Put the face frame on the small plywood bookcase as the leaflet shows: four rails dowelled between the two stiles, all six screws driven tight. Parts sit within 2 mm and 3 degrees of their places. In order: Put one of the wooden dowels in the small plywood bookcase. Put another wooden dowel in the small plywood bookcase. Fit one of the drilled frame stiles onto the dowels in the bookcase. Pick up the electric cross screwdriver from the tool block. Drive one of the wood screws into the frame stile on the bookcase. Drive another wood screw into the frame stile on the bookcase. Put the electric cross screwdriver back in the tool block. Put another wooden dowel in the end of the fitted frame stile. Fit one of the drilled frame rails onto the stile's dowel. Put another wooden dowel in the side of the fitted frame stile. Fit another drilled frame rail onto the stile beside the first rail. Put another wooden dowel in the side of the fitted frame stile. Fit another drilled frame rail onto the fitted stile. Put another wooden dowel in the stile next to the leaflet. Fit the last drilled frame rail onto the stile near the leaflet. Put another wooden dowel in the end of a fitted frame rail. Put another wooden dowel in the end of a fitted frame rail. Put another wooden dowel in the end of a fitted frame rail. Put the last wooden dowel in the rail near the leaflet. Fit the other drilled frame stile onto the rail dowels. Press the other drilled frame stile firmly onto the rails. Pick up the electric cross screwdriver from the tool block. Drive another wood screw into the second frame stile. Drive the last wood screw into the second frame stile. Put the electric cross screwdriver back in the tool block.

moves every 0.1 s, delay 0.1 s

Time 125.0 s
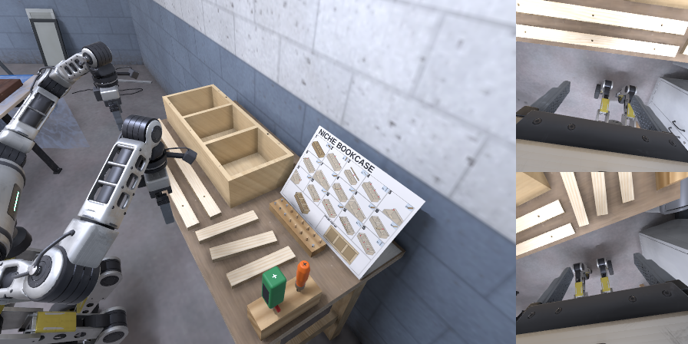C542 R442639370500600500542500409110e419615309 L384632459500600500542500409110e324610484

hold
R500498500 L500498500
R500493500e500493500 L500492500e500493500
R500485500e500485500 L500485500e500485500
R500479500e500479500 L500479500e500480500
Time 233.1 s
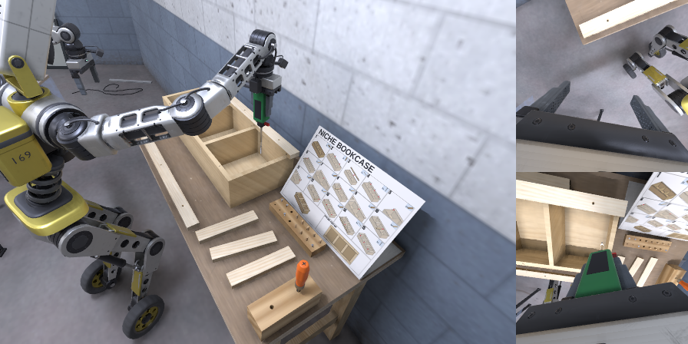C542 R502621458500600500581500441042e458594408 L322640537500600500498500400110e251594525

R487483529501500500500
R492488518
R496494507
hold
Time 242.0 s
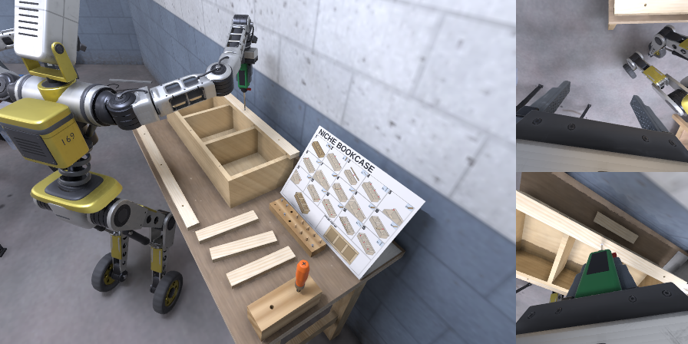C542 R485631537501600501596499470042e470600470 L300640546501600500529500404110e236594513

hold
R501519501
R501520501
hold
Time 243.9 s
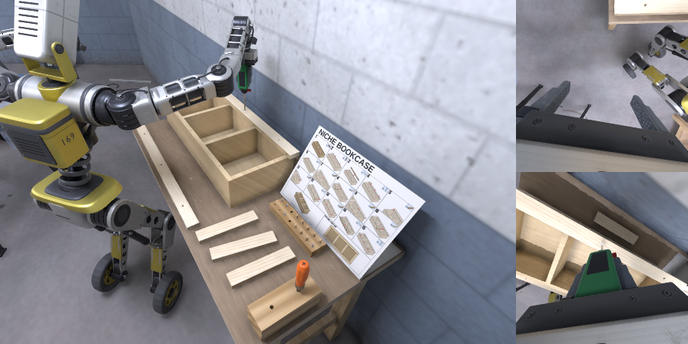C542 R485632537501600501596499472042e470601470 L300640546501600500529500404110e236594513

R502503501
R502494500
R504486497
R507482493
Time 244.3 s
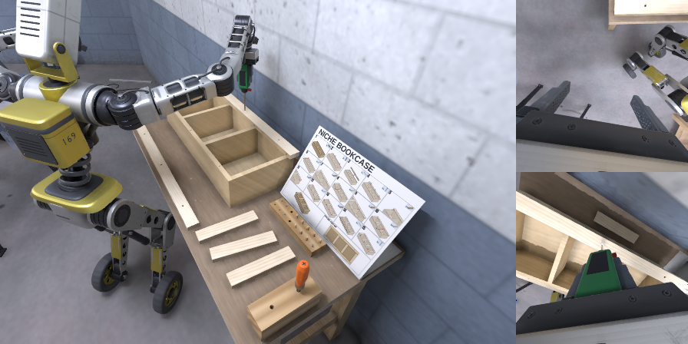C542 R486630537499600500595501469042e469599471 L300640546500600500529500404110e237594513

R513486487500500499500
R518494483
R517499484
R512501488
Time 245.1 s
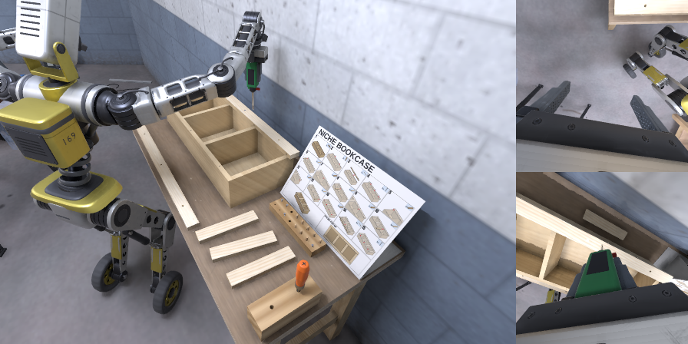C542 R495626529500600500595500469042e471599466 L300640546500600500529500404110e237594513

B499500499
B491500491
B476500477
R500498497 L500499498 B461501463
R500497495 B451502454
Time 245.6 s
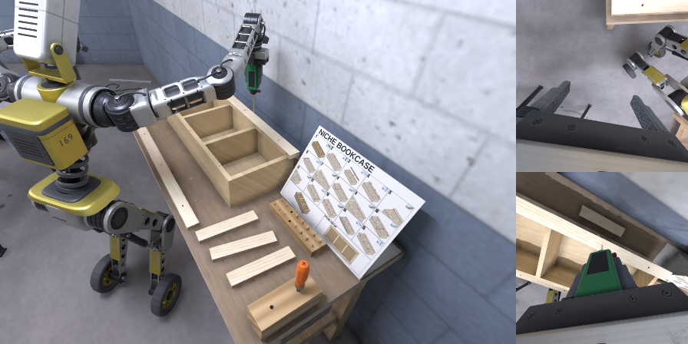C542 R496627521500600499594499466042e471599458 L302640544500600500526500403110e237594512

R500498497500501500500 L500500499 B448502451
B452502455
B463502465
B479501480
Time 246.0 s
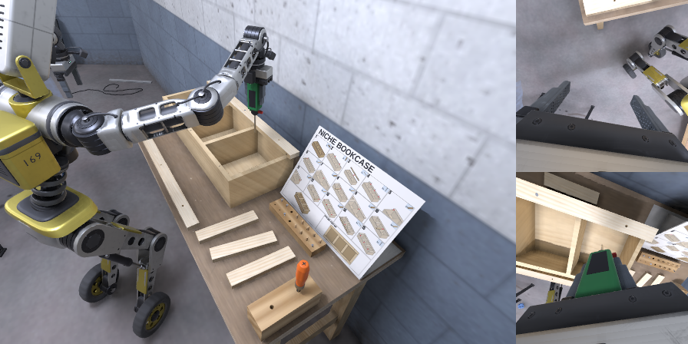C542 R497626477500600500588500453042e463599420 L309640528500600500512500401110e240594507

R500500504
R500501505 L500501502
hold
hold
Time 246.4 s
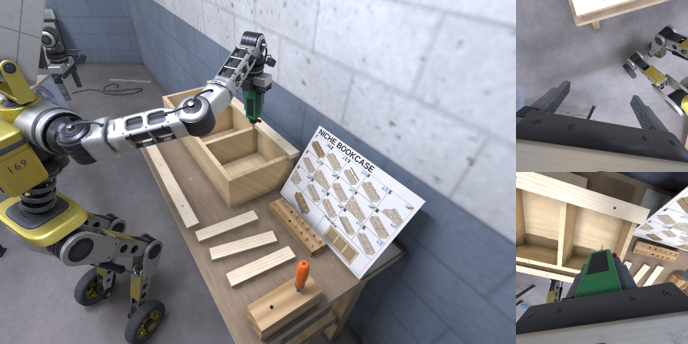C542 R496626468500600500586500450042e460599411 L310640525500600500509500400110e240594506

hold
hold
R500499500500499500500
hold
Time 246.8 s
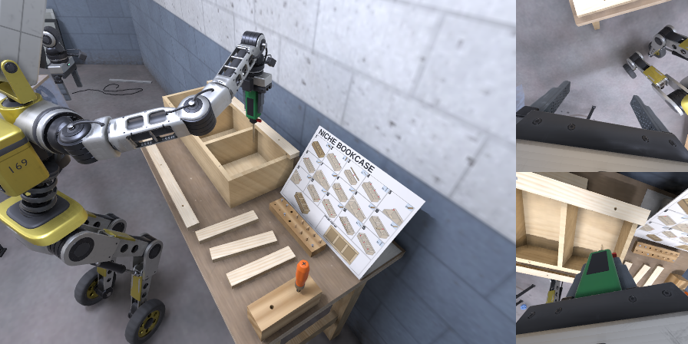C542 R496626468500600500586500450042e461599412 L310640525500600500509500400110e240594506

hold
hold
R504501494
R508503487
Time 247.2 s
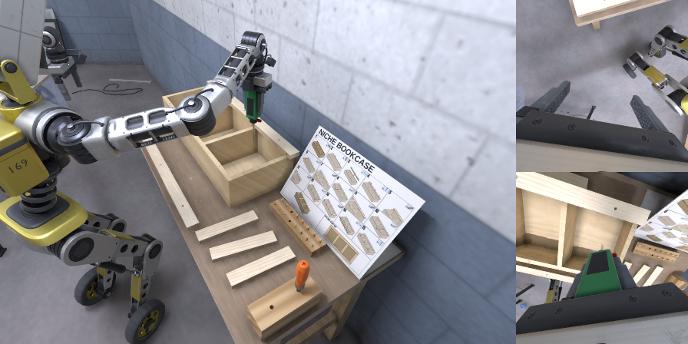C542 R496626468500600500587500450042e460599412 L310640525500600500509500400110e240594506

R515506477
R521509469
R525511464
R527512462
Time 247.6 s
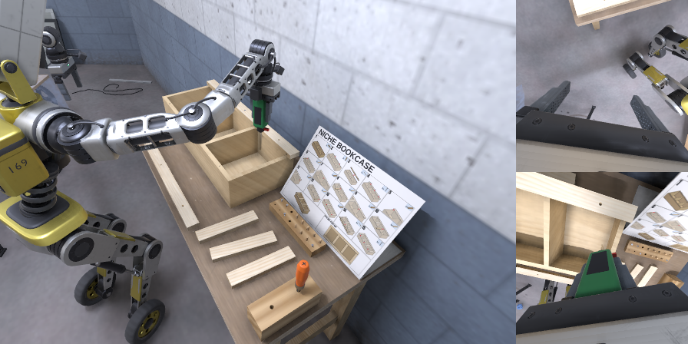C542 R504630457500600500587500450042e462601406 L310640525500600500509500400110e240594506

R527514461
R525516462
R523522466
R520529470
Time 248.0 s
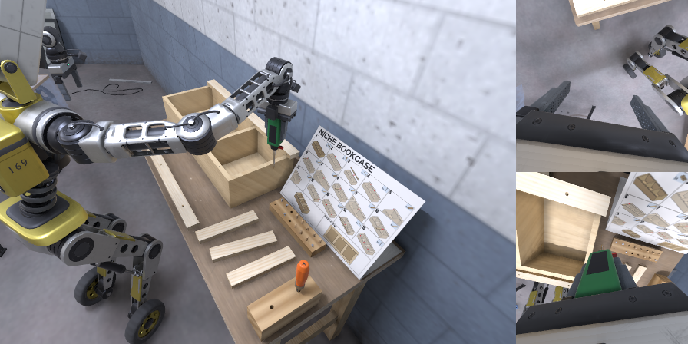C542 R516637440500600500587500450042e462604398 L310640525500600500509500400110e240594506

R516534476
R513535482
R509527488
R505516492
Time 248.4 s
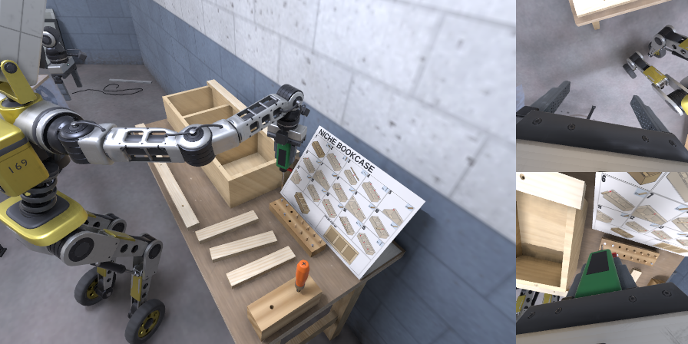C542 R523652430500600499587500450042e462609393 L310640525500600500509500400110e240594506

R501506496
R500501499
hold
hold
R499502499
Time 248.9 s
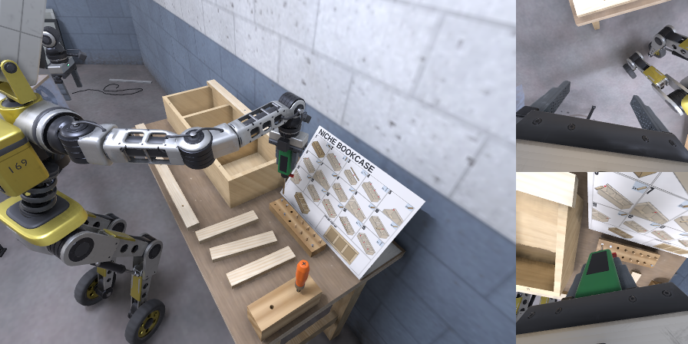C542 R523655429500600500587500450042e462610392 L310640525500600500509500400110e240594506

R498506499
R498509498
R498510498e500500493
R499510498
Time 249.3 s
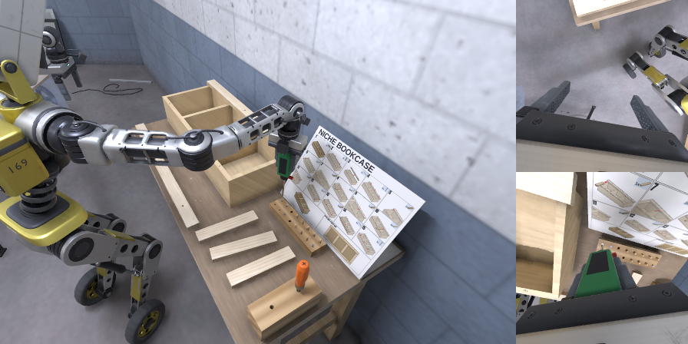C542 R523659428500600499587499450042e462611390 L310640525500600500509500400110e240594506

R500508499
R500506500
R500506501
hold
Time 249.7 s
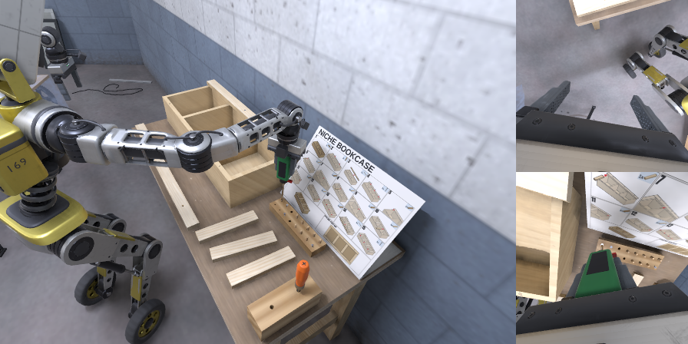C542 R523661428500600499587499450042e462611389 L309640525500600500509500400110e240594506

R500506500
hold
hold
hold
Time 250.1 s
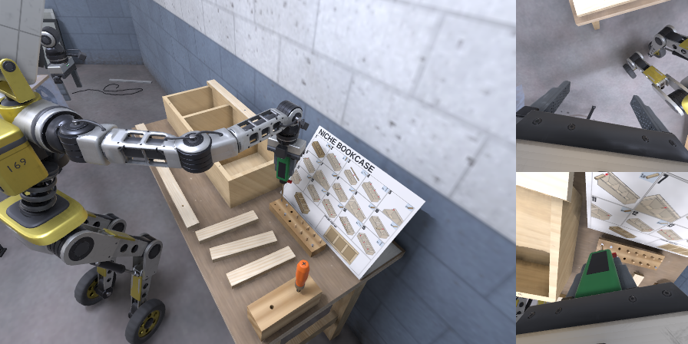C542 R522661428500600499587499450042e462611389 L309640525501600500509500400110e240594506

hold
hold
R501501500
R501496500501500500500
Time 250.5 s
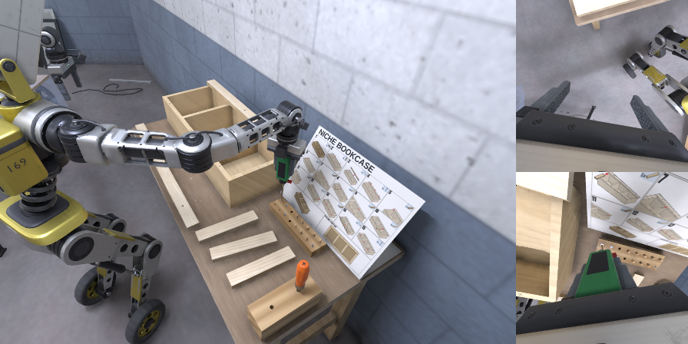C542 R522661428500600499587499450042e462611389 L309640525501600500509500400110e240594506

R501489500
R500482500
R499478501
R500478500
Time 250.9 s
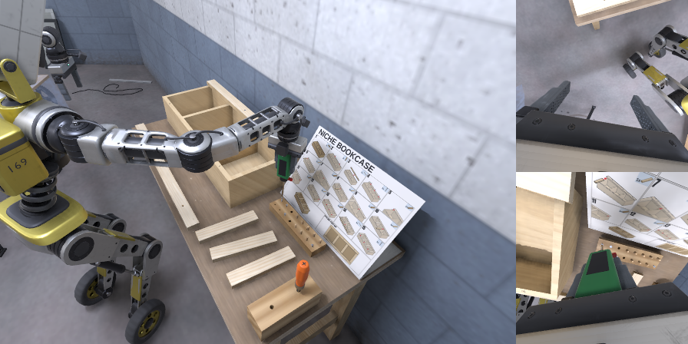C542 R523658428500600500587500450042e462610389 L310640525500600500509500400110e240594506

R500481500
R500485500
R499491500
hold
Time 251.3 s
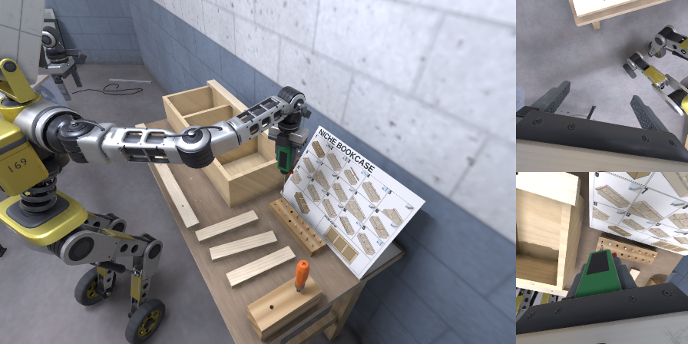C542 R523649428500600500587500450042e462608391 L310640525500600500509500400110e240594506

R500499500
hold
R500498501
R499493501
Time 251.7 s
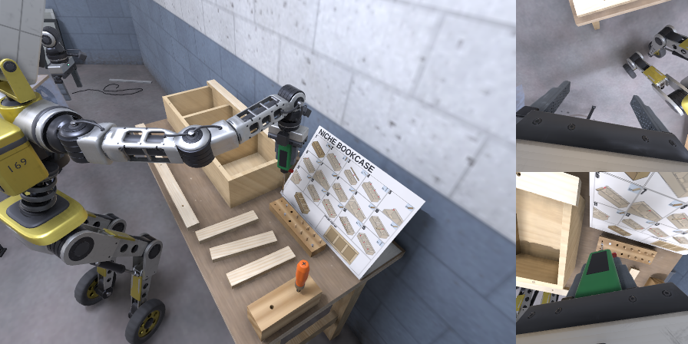C542 R523649428500600500587500450042e462608391 L310640525500600500509500400110e240594506

R497485502
R494473504
R491463507
R490456508
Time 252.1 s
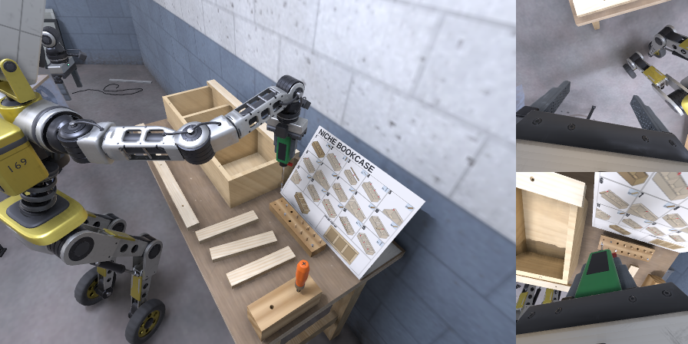C542 R521641429500600500587500450042e462606392 L310640525500600500509500400110e240594506

R490455508e499479513
R490456508e497475513
R491460507e496472512
R494470504e496476510
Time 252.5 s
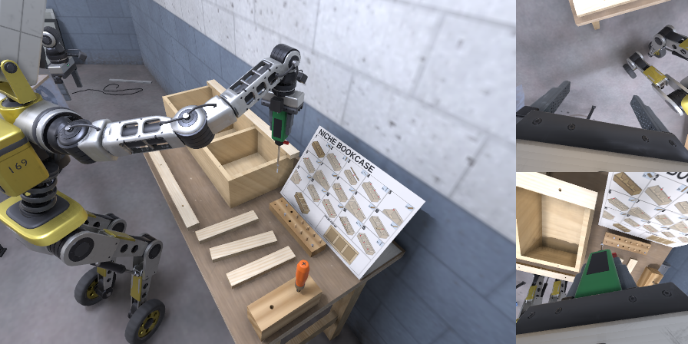C542 R517622433500600500587500450042e461598396 L310640525500600500509500400110e240594506

R496480502e497483507
R498490501e498491503
R499496501500500500500e499496502
Re500499501
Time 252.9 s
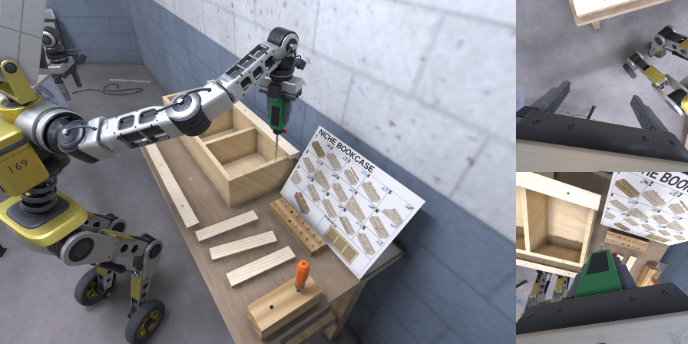C542 R515615434500600500587500450042e460590399 L310640525500600500509500400110e240594506

hold
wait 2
R500500501
hold
hold
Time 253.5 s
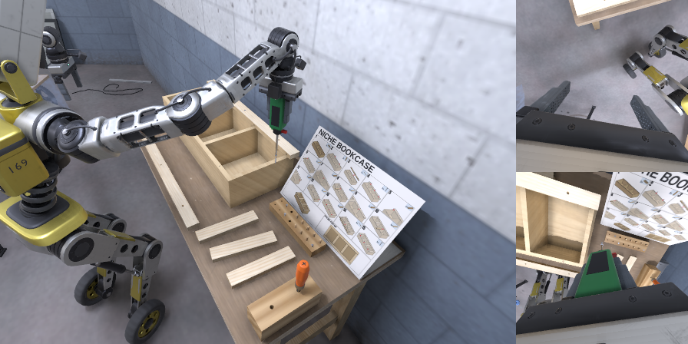C542 R515615434500600500587500450042e460590399 L310640525500600500509500400110e240594506

R499499500
hold
hold
B505500503
B517500513
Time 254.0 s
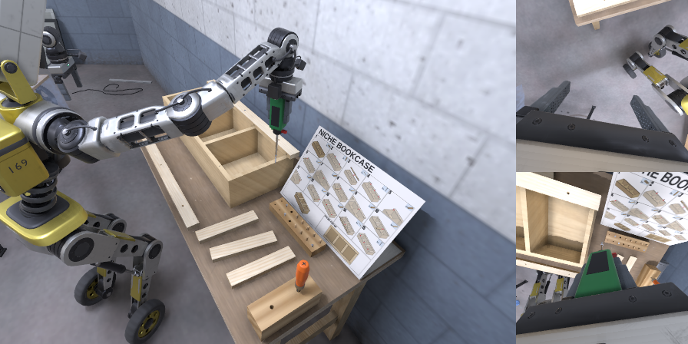C542 R515615435500600500587500451042e460590400 L310639525500600500509500400110e240594506

B532501525
R500500505 B544501534
L499501502 B548502537
L499500500 B543501534
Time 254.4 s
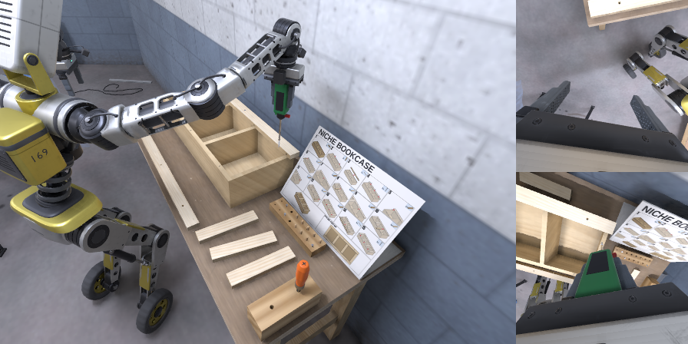C542 R521615468500600500591500459042e469590427 L307640538500600500518500402110e240594512

B531501524
R500498497500500500500 B514500511
R500498496 L500499498
hold
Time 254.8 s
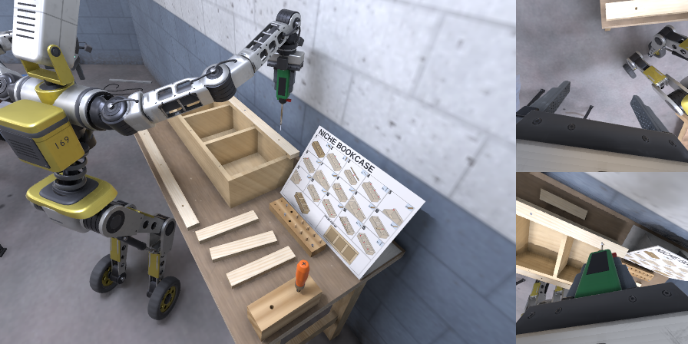C542 R522615484500600499593500463042e472590441 L306640544500600500523500403110e240594515

hold
hold
hold
hold
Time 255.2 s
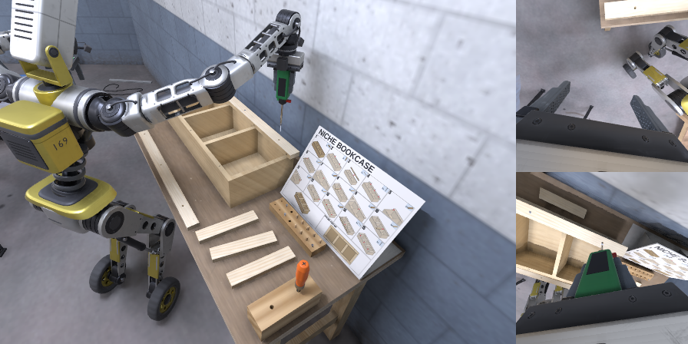C542 R522615482500600500593500463042e472590440 L306640543500600500523500403110e240594515

R499502499
R499506498
R499507497
R498506497
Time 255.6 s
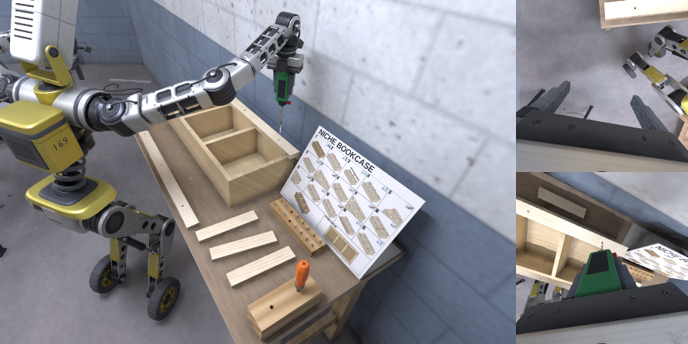C542 R522618482500600500593500463042e473592438 L306640543500600500523500403110e240594515

R498503498
hold
R500499500
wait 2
R499501499
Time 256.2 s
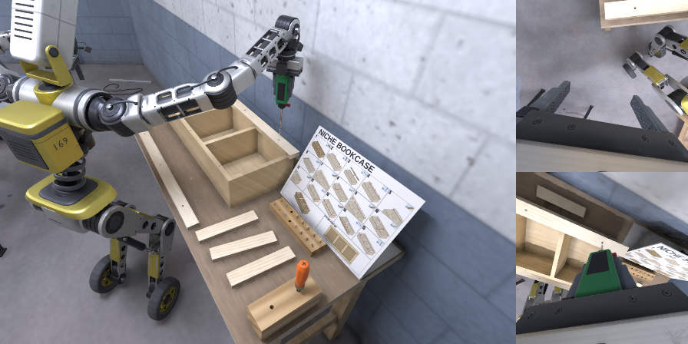C542 R522619481500600500593500463042e473593437 L306640543500600500523500403110e240594515

R499504498
R499507497
R498508497
R499507498
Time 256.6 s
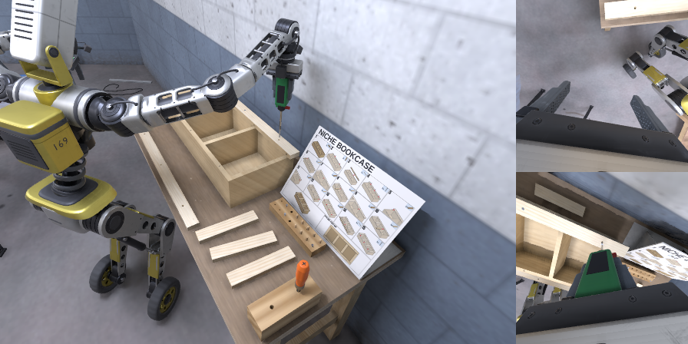C542 R521621480500600500593500463042e474594435 L306640543500600500523500403110e240594515

R500506499
R500504500
R499502500
R499501500
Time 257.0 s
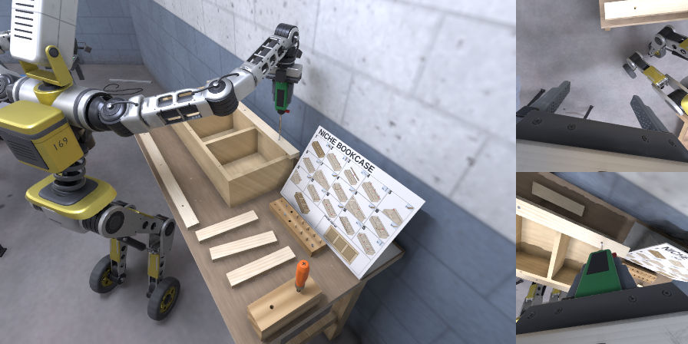C542 R521624480500600500593500463042e474596433 L306640543500600500523500403110e240594515

hold
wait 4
R500498499
hold
R499498499
